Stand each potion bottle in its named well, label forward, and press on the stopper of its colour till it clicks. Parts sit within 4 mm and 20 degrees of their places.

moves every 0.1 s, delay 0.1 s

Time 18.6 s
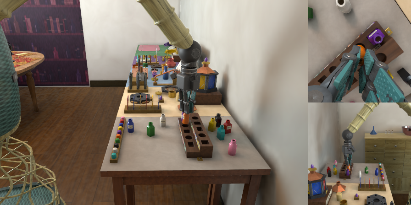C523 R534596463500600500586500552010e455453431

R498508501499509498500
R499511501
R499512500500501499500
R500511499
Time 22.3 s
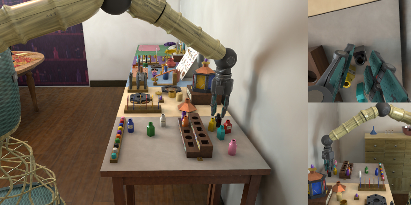C523 R571605474499600500588501453029e469491447

hold
hold
hold
R500500500500500500471
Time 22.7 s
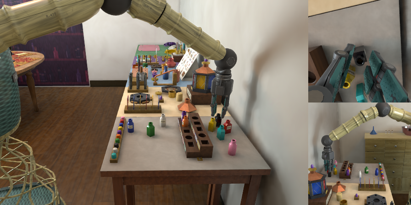C523 R571605474499600500588501453029e469491447

hold
hold
hold
hold
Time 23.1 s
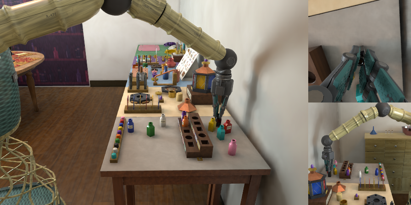C523 R571605474499600500588501453011e469491447

hold
R499498500
R499493500
R500487501
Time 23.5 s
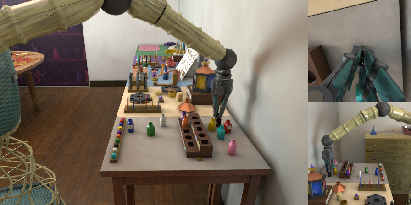C523 R571605474499600500588501453010e469491447

R500482500500495500500
R499479500499489500500
R497477498499480500500
R494477496500470500500
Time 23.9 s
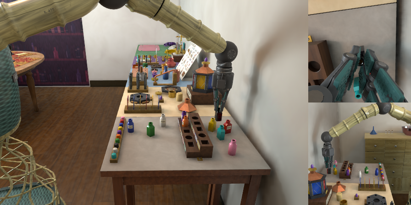C523 R571597474500600500593500464010e468486446

R489479493500462500500
R484481490500457501500
R479484487500455501500e494466475
R475488484500454500500e494465471
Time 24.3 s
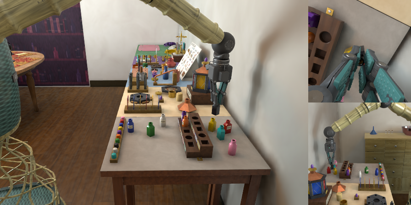C523 R566588471500600500598500522010e465475440

R473492483500454500500e494467469
R472495483499455501500e496472468
R472498483499455501500
R472501483500455501500
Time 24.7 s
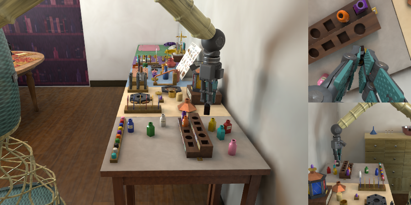C523 R554585464501600500561500579010e463460427

R472502483500455501500
R472503483500455501500
R474505485500454501500
R476507486499454501500
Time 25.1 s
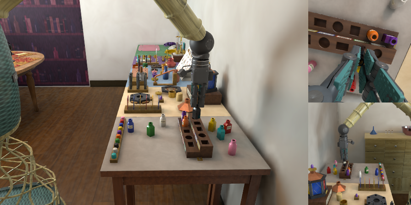C523 R541587456500600500497500600010e462452412

R482508489500455500500e507501464
R487509492500456501500e510507465
R492511495500460501500e512512472
R496513498500465501500e511514479
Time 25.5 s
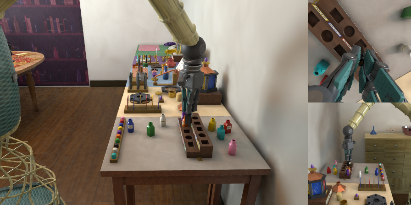C523 R534590452500600500435500576010e465452397

R498512500500475500500e510513487
R500511500500485500500
R500506501500493500500
hold
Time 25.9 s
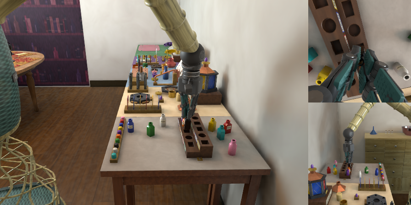C523 R534595452499600500414499551010e469457390

hold
hold
R500503499
R500506499500501500500
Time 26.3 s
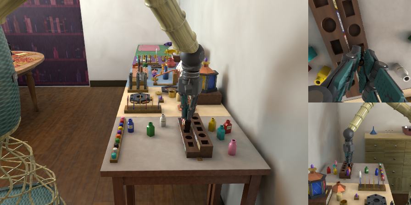C523 R534596452500600500414500550010e469458390

R500510499
R500511500
R500511500
R500510500
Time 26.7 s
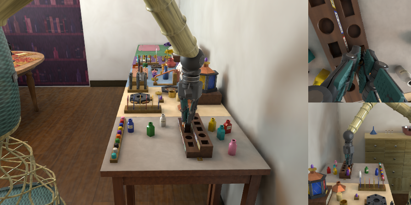C523 R534600452500600500414499551010e470460391

R500506500
hold
hold
R500501500500500500519
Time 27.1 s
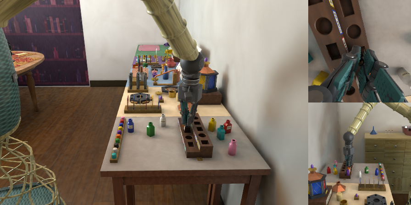C523 R534602452500600500414499551010e471461392

hold
hold
hold
R499494500500502500500
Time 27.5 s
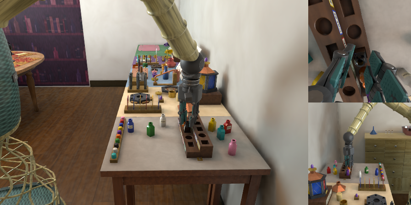C523 R534602451500600500414499551029e471462392

R499487500500505500500
R502483499500510500500
R506483496500517499500
R514487489500523499500
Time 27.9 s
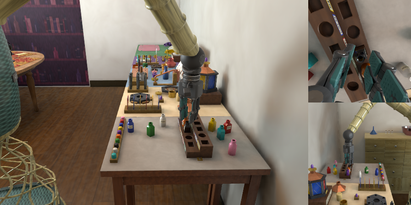C523 R535597451500600501420499561029e469459392

R522493482500528500500
R532499474500530500500
R540502468499530500500e509514496
R544504464499530500500
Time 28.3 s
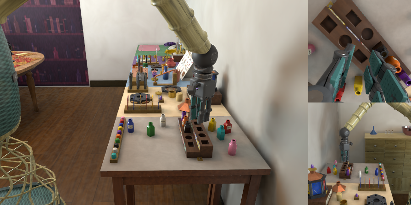C523 R546595442500600500452500588029e469457393

R546505463500530500500
R542506467500529499500
R535506472499526499500
R525505479499520499500
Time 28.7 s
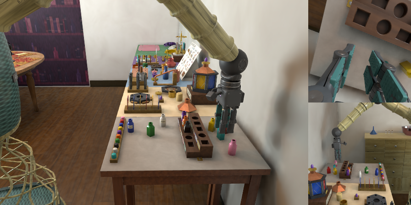C523 R564597427499600500495500600029e474467391

R516505487500512499500
R509503493500506499500
R503501498
hold
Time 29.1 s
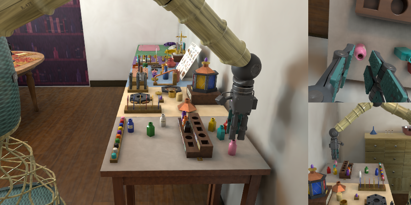C523 R571599421500600500512500599029e477472392

hold
hold
R500506500
R499512501
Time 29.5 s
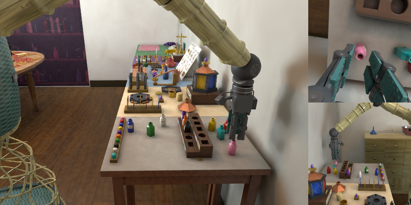C523 R571599421500600500512500599029e477472392

R499514501
R499510500
R500505500
hold
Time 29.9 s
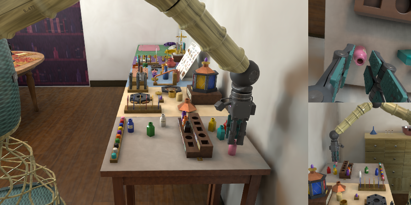C523 R571605421500600500512500599029e478475392

hold
hold
R499499500500501500471
hold
R500499500500500500500
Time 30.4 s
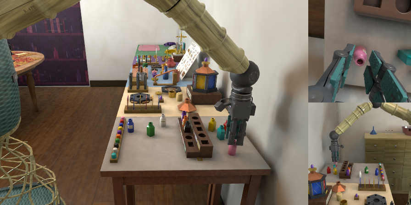C523 R571605421500600500512500599026e479476393

hold
hold
R499500501
R499498501
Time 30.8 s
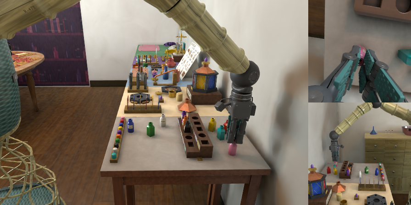C523 R571605421500600500512500599010e479476392

R498490501
R496480502500499500500
R487473507500496500500
R475471512500491500500
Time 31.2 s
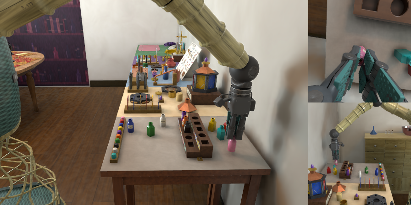C523 R569599422500600500511500599010e477472392

R461473519500482500500e480464494
R452475524500474501500e478463492
R447482527500467501500e479468491
R448489527500463501500e483476489
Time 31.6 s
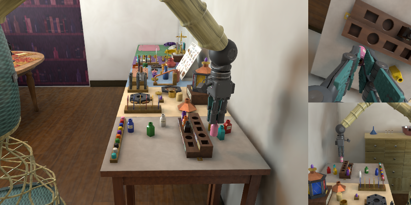C523 R552589431501600500480500598010e469457390

R457497521499461501500e491487486
R469503515500461501500e498497484
R483510509500465501500e505507483
R492514504500470501500e510514485
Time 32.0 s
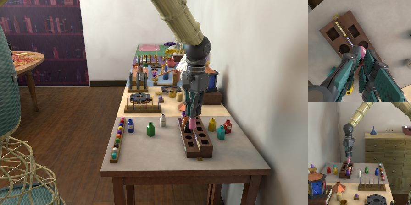C523 R535588439501600500430501571010e464450386

R498517501500478501500
R499518500501487500500
R500511501
R500503500500499500500
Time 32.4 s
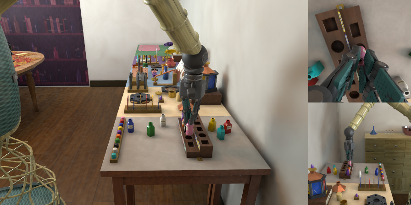C523 R534595440500600500413500549010e468456381

hold
hold
R500503500
R500507500
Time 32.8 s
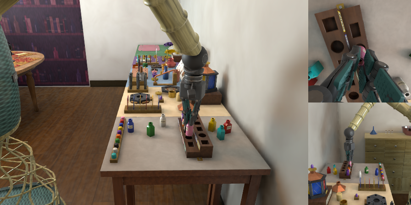C523 R534595440500600500413500548010e468456381

R500511500
R500512500
R500511500
R500509500
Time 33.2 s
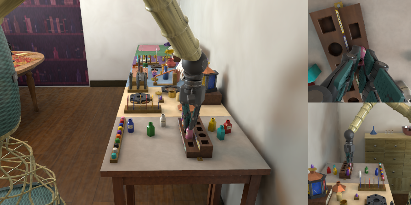C523 R534600440500600500413500549010e470459382

R500505500
hold
R499501500
hold
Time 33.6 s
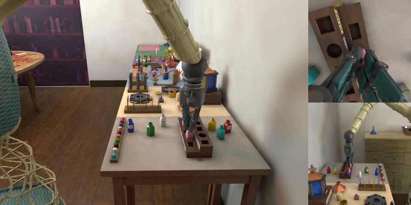C523 R534602440500600500413500549010e470460383

R500501500500500500518
hold
hold
R499500501
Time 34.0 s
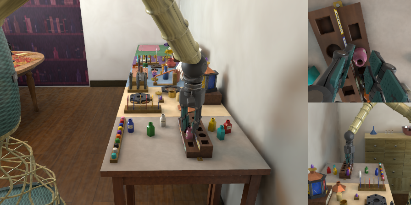C523 R534602440500600500413500549028e470460383

R499498501500499500500
R500491501500495500500
R501484500500490500500
R505483501500481500500
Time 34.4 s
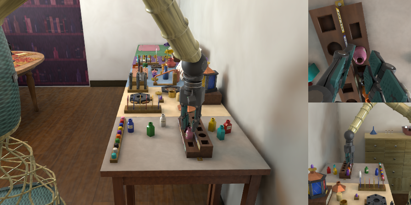C523 R534600440500600500410500544028e470460382

R511487503500472500500
R522493506500465500500
R532499508500461501500
R543503511499459501500
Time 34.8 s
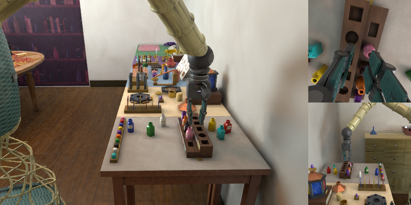C523 R541595442500600500400500501028e472463376

R550506512500459500500e522545502
R546507512500463499500e520544505
R538507510500468499500e515537508
R526506507501477499500e511526509
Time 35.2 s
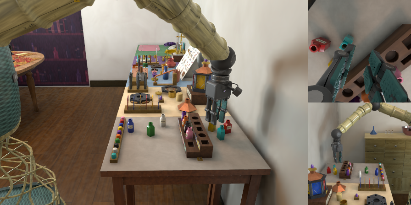C523 R561598446499600499416499446028e481481376

R516506505501486499500
R507503503500493499500
hold
hold
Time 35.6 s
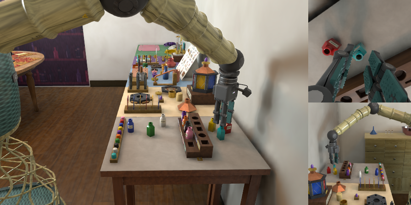C523 R567600448499600500428499431028e484490379

R499499501
hold
R500500500
R500503499
R501508499
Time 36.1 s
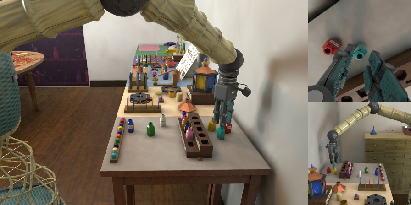C523 R567600448500600500428500431028e484489379

R501512500
R501511500
R500507500
hold
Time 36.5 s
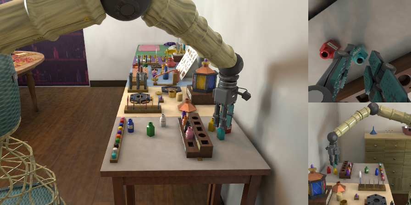C523 R568604448500600500428500431028e485492380

hold
hold
hold
R500500500500500500472
hold
